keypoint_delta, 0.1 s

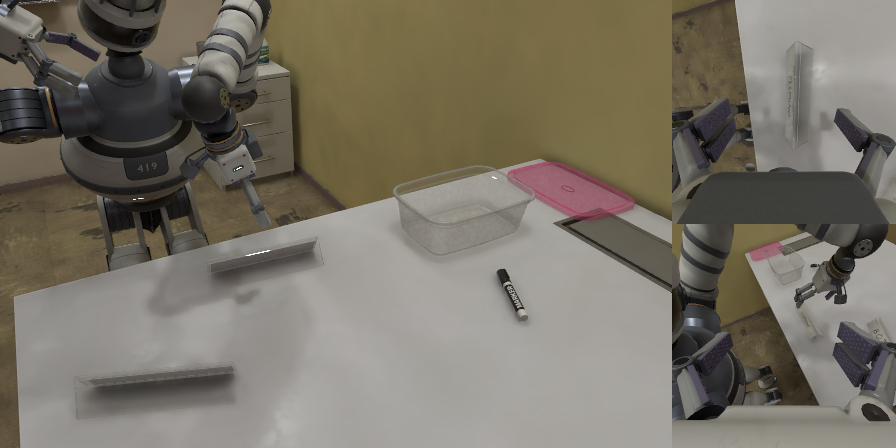R -420 254 942, 81 57 14, 8 12 -99, 120. L -148 471 881, 21 92 33, 39 23 -89, 120. Camera 625, 0 51 86, 100 0 0

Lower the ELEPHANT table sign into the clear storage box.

R500500500 L495535506495486513522521451
